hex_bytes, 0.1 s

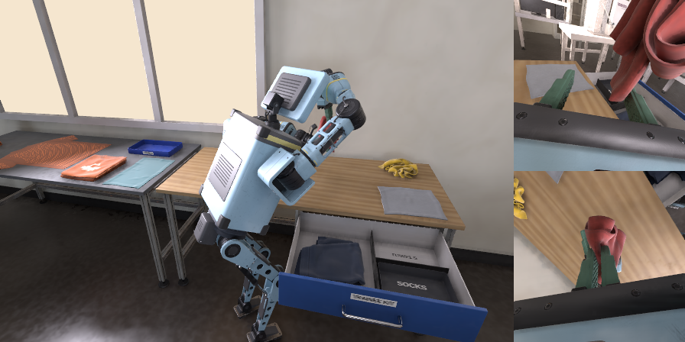R 352 423 1439, 21 97 7, -67 20 -72, 7. L 382 592 1475, 71 6 -70, -70 -1 -71, 70. Base. Camera 1031, -1 44 90, 100 3 0

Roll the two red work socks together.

7F3811823800800800EF08008008008008008005E2800800800
